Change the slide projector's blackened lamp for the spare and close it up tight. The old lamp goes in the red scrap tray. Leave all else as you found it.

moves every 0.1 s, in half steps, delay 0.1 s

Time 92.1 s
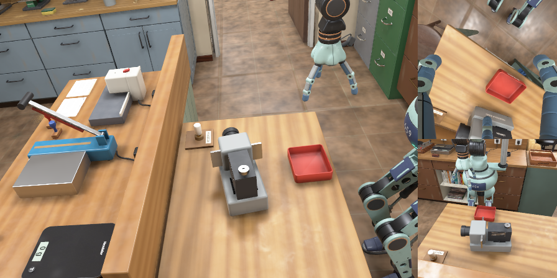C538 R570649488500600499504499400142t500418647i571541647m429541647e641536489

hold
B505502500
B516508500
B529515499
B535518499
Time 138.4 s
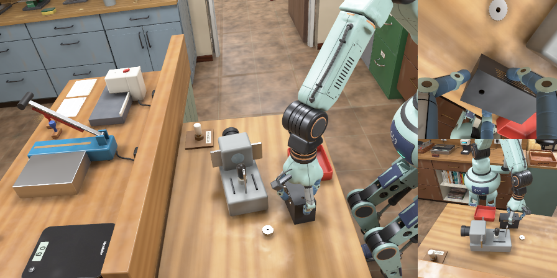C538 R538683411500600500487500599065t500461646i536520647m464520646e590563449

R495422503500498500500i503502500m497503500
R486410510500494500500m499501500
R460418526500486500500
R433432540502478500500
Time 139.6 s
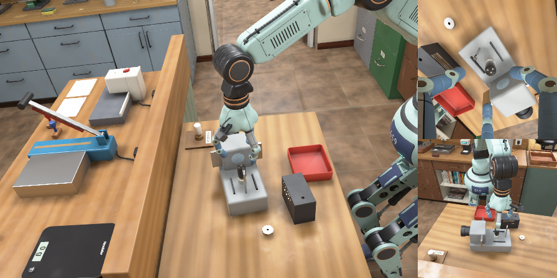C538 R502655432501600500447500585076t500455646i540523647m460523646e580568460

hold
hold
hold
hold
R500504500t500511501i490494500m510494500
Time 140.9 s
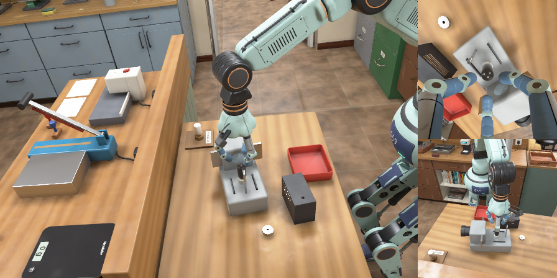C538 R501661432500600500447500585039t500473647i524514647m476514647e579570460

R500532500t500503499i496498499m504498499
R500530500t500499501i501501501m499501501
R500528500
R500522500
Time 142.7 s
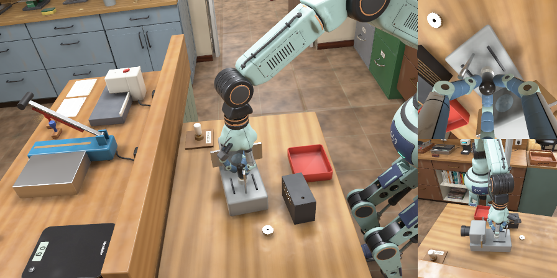C538 R501671432500600500447500585021t500481647i516509648m484509647e576574459

Rt500523486i471483478m528484479
R502496500t500523487i472484479m527484480
R502490500t500517491i478487486m521488487
R500480500t500516492m520488487
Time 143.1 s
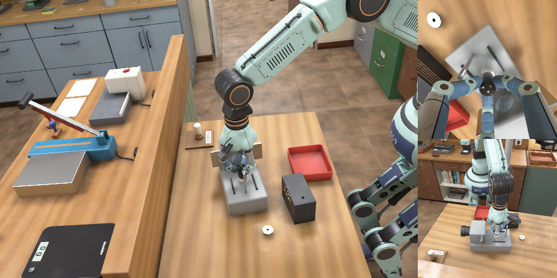C538 R501671432500600500447500585018t500483646i515509646m486509646e576574459

R500464500t500519491i476485484m523486485
R502464500t500517491i477486485m521487486
R500476500t500516492i480488487m519488488
R500488500
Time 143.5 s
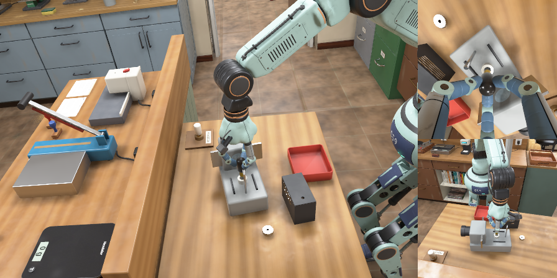C538 R501664432500600500447500585018t500483646i515509646m485509646e578571460

hold
hold
hold
R523496510494510501500
R547494521485520504500
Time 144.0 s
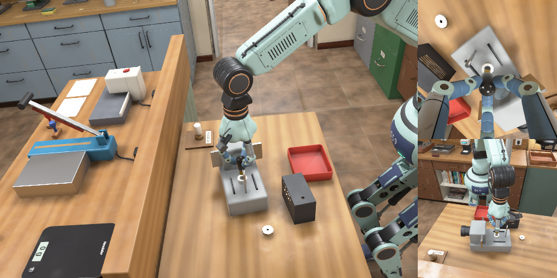C538 R501664432500600500447500585018t500483646i515509646m485509646e578571460

R576496536477530505500t500517491i479487486m521488487
R595502543469536503500
R602504546467540503500t500519490i476485484m523486485
R602506546466540499500t500521488i474484481m525485482
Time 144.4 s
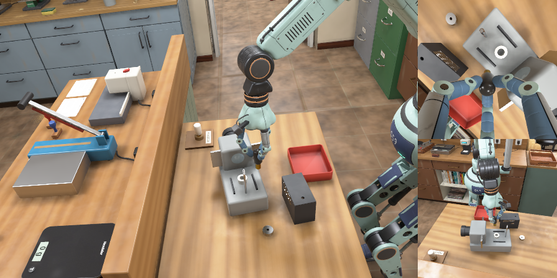C538 R519663440494598481469516594018t500483646i515509646m485509646e595552472

R602508546464538495500t500522487i472483480m527484481
R602512546462540494500
R601518544463540490500
R593526538461538488500t500516492i479486486m520488487
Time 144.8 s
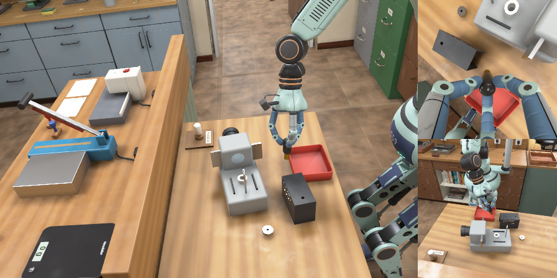C538 R540665450487590458498542591018t500483646i514509646m485509646e607544480

R568538529463532488500t500517491i478486485m521487486
R540542518471526490500t500515492i480487487m519488488
R517528509483514493500
R506510501494504497500
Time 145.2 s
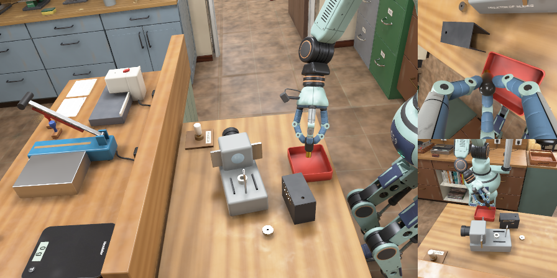C538 R553672455483579442521561576018t500483646i514509646m485509646e603546485

hold
hold
R496516501
R496532501
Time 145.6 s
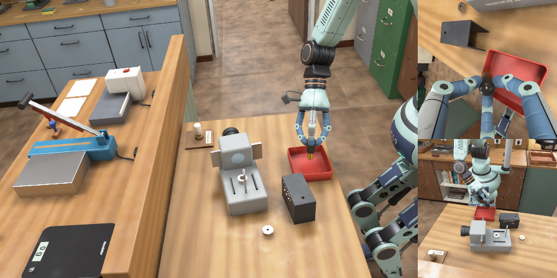C538 R553673455483579441522562576018t500483646i515508646m485508646e603546485

R498546502
R500552502
R500546502
R500534500
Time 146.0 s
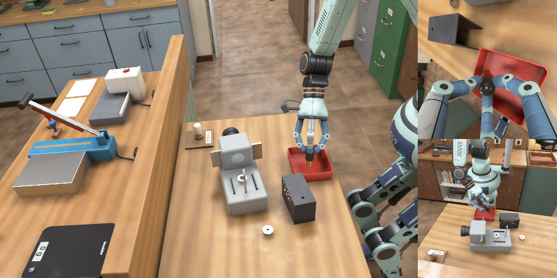C538 R552682456483579441522562576018t500483646i515508646m485508646e594552487

R500518500
hold
hold
hold
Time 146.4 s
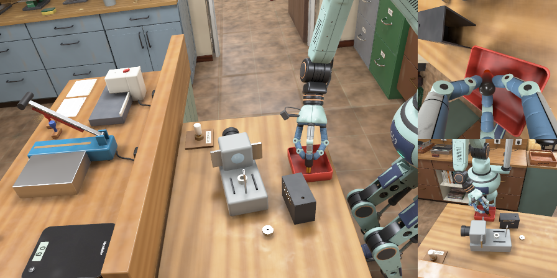C538 R552687456483579441522562576018t500483646i515508646m485508646e590555487

Rt500508497i490493495m510494495
R500502500t500501500i499500500m501500500
Rt500498500i502501500m498501500
Rt500496500i503502500m497502500
Rt500489499i510505499m491505499
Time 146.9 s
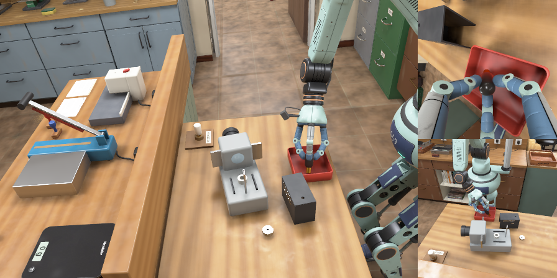C538 R552687456483579441522561576022t500481647i516509647m484509647e590555487

Rt500489500i510506500m490506500
Rt500493500i507504500m493504500
R500496500
R500480500
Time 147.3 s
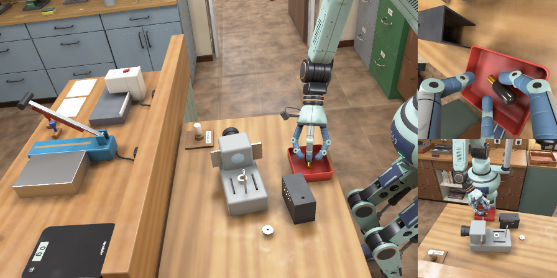C538 R552687456483579441522561576043t500470646i525515647m475515646e590555487

R498458500502498502500
R487434506509490507500
R473422516518482513500
R447434530524478514500
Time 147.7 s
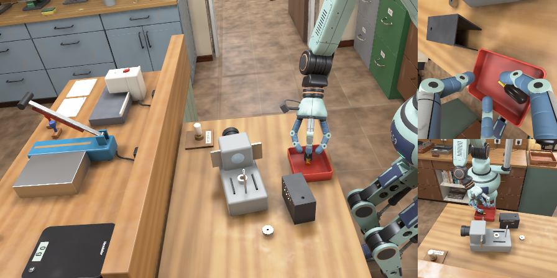C538 R551678456483580443518560578044t500470646i526515647m474515646e598549486

R422452545526476514500
R411470551524474514500
R409480553522476513500
R409484553523476511500
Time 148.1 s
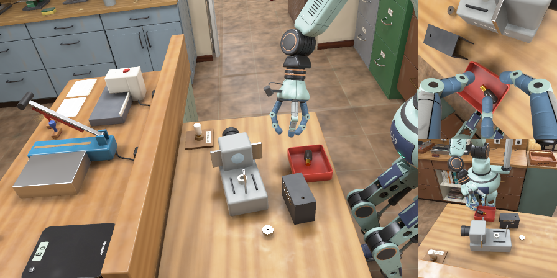C538 R534667466483588456494544590044t500470646i526515647m474515646e601547486

R411486553523476511500
R409488553523476511500
R409488553523478510500
R411486553523478508500
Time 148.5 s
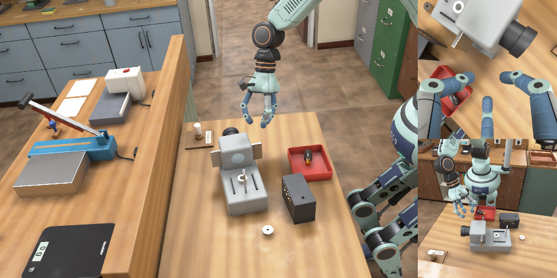C538 R516664476483592466476530592044t500470646i526515647m474515646e594552487

R411486553521476507500
R409488553521474507500
R409488553523474508500
R409488551523474508500
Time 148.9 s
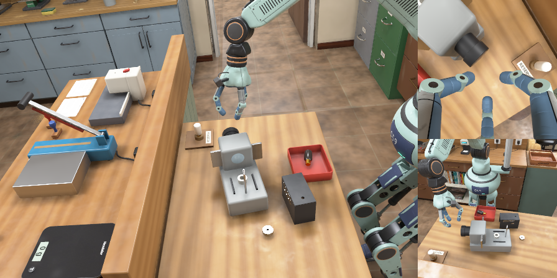C538 R494661489483596479456511589044t500470646i526515647m474515646e581565490

R407492553523474506500
R409506553526472504500
R414522548528468504500
R441538531524472504500
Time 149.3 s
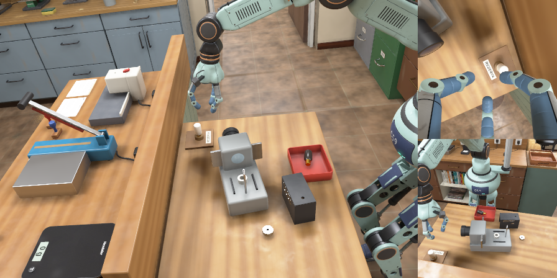C538 R474661501483598493438495578044t500470646i526515647m474515646e567584492

R467546517520478501500
R487530506512488502500
R496512501
hold
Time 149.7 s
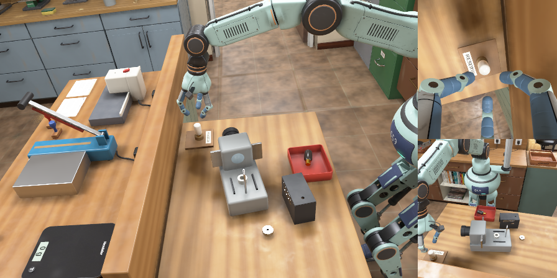C538 R468669504482598502428485568044t500470646i526515647m474515646e564592492

hold
R496520497t500502500i496498499m503498500
R495540495t500510497i487493495m512493496
R497550495500500502500t500504499i494497498m505497499
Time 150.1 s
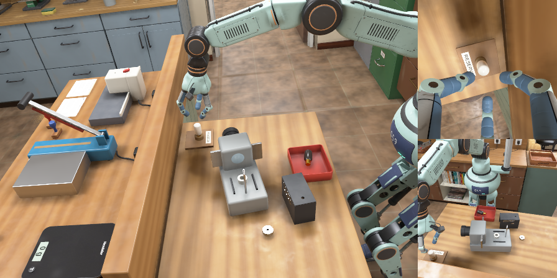C538 R467670504482598503428485568043t500470646i525515646m475515646e563592492

R498550498t500511496i486492494m514492494
R500546500t500496502i507504503m494503502
R498540500m493504503
R500522500
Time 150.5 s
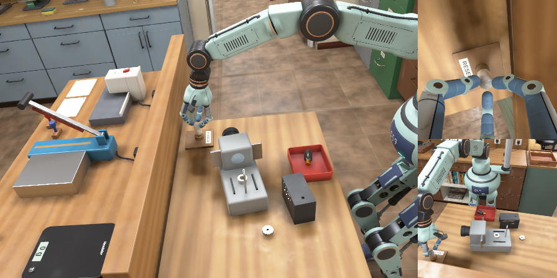C538 R467682504481598502428484568026t500477645i517510644m483510644e562597492

R500506500t500497501
hold
hold
Rt500505500i496497500m504498500
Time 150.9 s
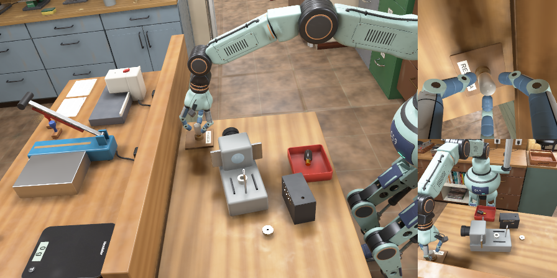C538 R467684504481598502428484568040t500472647i524514647m476514647e561598492

hold
Rt500505500i496497500m505497500
Rt500505500i495498500m504497500
Rt500505500i495498500m504497500
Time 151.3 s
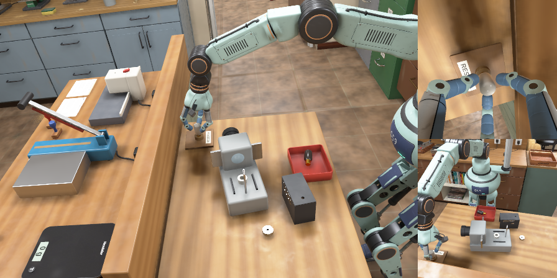C538 R467684504481598502428484568028t500478647i520511647m481511647e561598492

Rt500505500i495498500m505497500
Rt500505500i496497500m505498500
Rt500501499i498499499m502499499
Rt500509495i488493493m512493493
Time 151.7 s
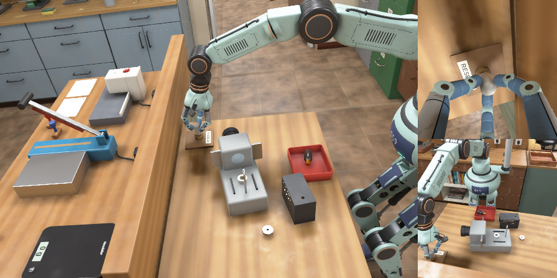C538 R467683504481598502428484568022t500482647i517510647m484510648e561598492

Rt500518490i477487485m522487485
Rt500523487i472484480m528484480
hold
R500488500i474485482
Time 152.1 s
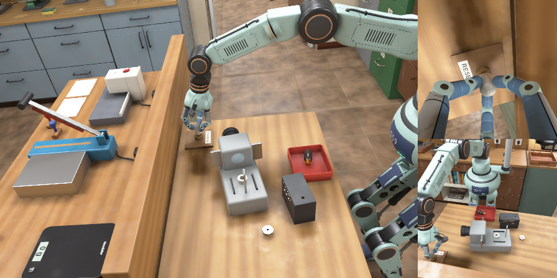C538 R467684504481598502428484568018t500483646i514509645m485508646e561598492

R500468500
R503442496
R503418490
R510408477500502500500
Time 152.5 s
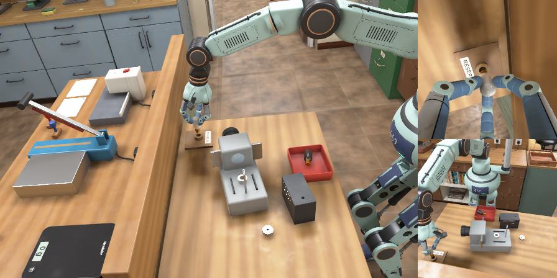C538 R467672503481598502428484568018t500484646i514509646m485508646e563592491

R518410460500504500500
R527422441500506498500
R533438428500508498500
R537454417500508500500
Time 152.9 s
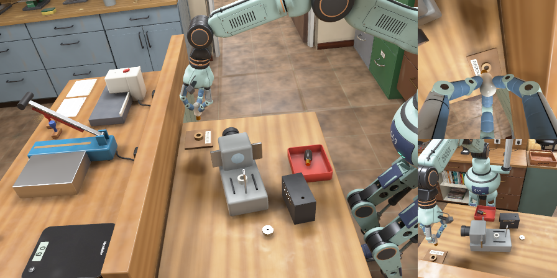C538 R473655491481598503431484571018t500484646i514509646m485508646e570578485

R540466411500510500500
R542472407498510500500
R542476407498510498500
R540476407500510498500
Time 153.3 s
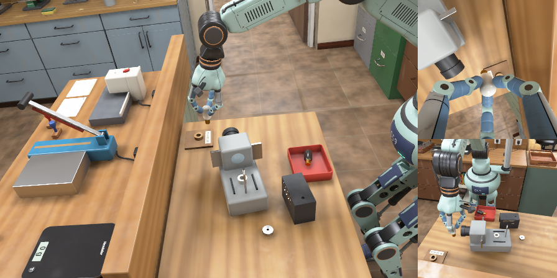C538 R482649472481598504437484576018t500484646i514509646m485508646e578567476

R540476407500510500500
R540476407498508500500
R542476409498508500500
R542486407500510500500
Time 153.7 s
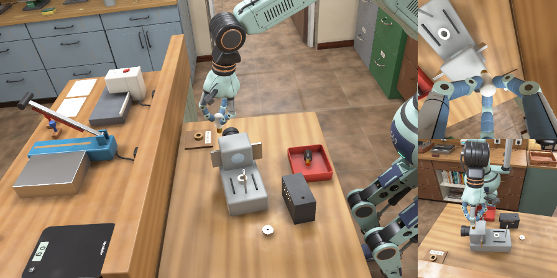C538 R492643452481598506442484580018t500484646i514509645m485508646e585561469

R542502407500510500500
R537528419500508498500
R528558435498506500500
R517576456498504500500
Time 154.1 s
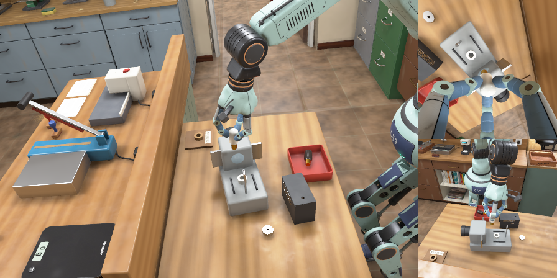C538 R499647436482598507447484583018t500484646i514509645m485508646e588559463

R509572479
R503554492
R500524498
hold
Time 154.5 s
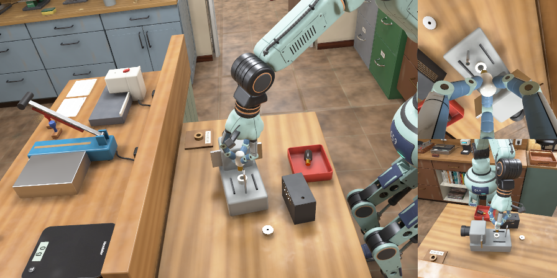C538 R501660432482598507448485584018t500484646i514509645m485508646e585563459

hold
hold
R500516502499500496500
R502530502497500491500
R500530500
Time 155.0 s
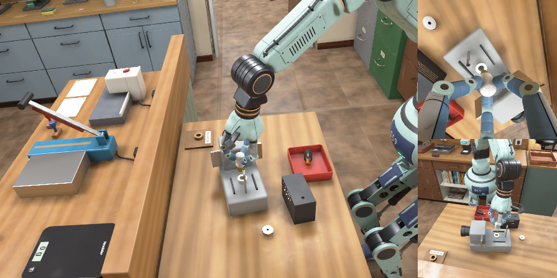C538 R501662432483598507448486584018t500484646i514509645m485508646e584564459

R500522500
R500516500
R500512500
R500512500
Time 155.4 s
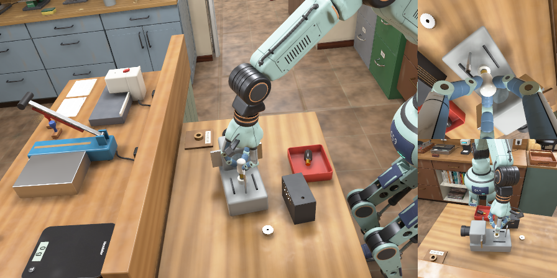C538 R502667432486599506447488584018t500484646i514509645m485508646e582566459

R500512500
R500512500m527484480
R500510500
R500510500
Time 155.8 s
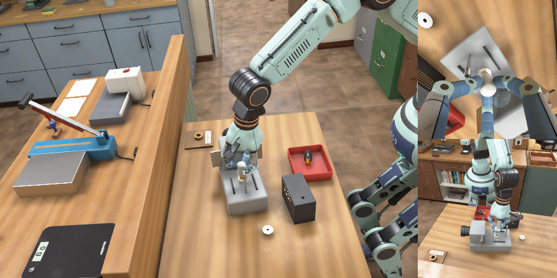C538 R501669432486599506447487584018t500484646i514509645m485508646e581567458

R500510500
R500506500
R500504500500500498500
hold
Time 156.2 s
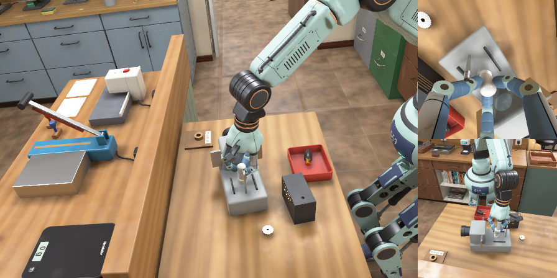C538 R501671432486599506447487584018t500484646i515509645m485508646e581568458

hold
R502508500
R502514500
R500518500
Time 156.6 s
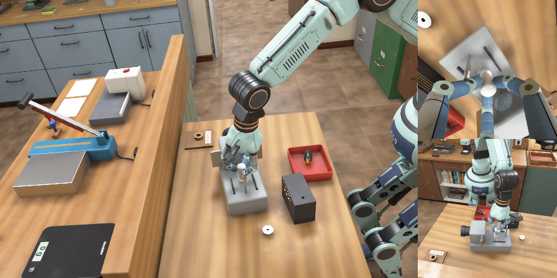C538 R501671432486599506447488584018t500484645i515509645m485508646e581568458

R500522500
R500526500
R500526500
hold
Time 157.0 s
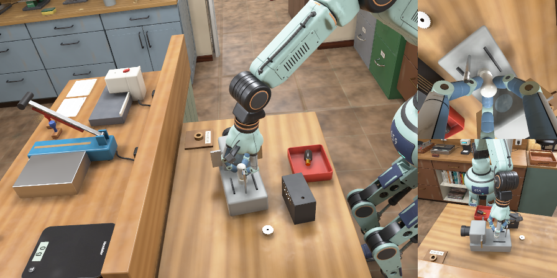C538 R501672432486599506447487584018t500485645i514510645m485509645e580569458

hold
R502516500
R502508502
R500500500
R502494500
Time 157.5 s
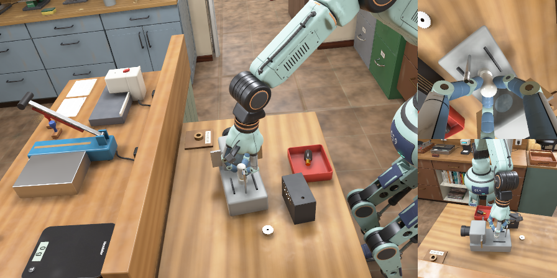C538 R501671432486599506447488584018t500484645i515509645m485509645e581569458

R502492500
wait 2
R502496500t500511495i486491492m515492492
R502494500t500500499i499500500m501500500
R502472500t500498500i502501500m498501500
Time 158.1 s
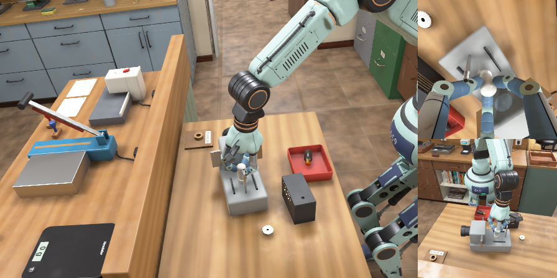C538 R501671432487599506447488584018t500484645i515509645m485509645e581568458

R502448498500502500500t500496500i503502500m497502500
R511432494498506500500t500489500i508505499m491505499
R524436485496512497500t500477501i519511501m480511501
R551466469495520495500t500470501i526514501m474515501
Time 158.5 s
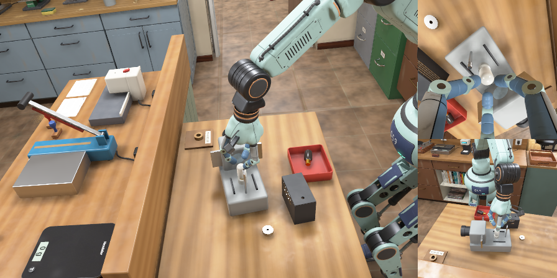C538 R502662431487599506449488585028t500478646i519512646m481511646e584565459

R576504453495526493500
R587524448495526491500
R587528446493526491500
R587532446493526491500
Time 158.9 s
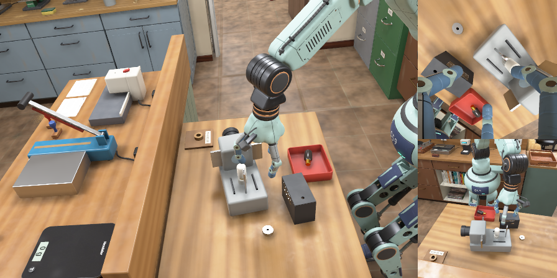C538 R517660423492600504464493593084t500449647i543525647m457525647e591559457

R584536450493526491500i501501500
R567538460495524493500
R545534472497518493500
R524522487497510495500
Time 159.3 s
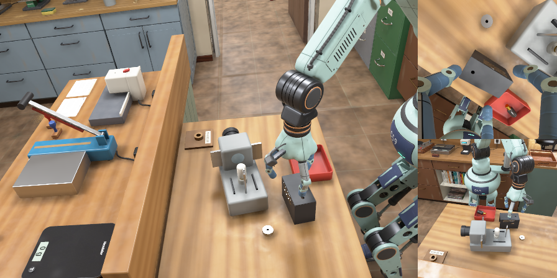C538 R536668412498600501484499599087t500448647i545526647m455526647e595557453

R507508497498504498500
R500500500
hold
R500502500
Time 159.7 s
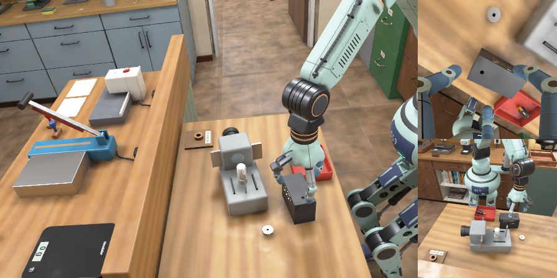C538 R538670411500600500487500599087t500448647i545526647m455526647e595557453

R500516500
R500534500
R500546500
R500548500
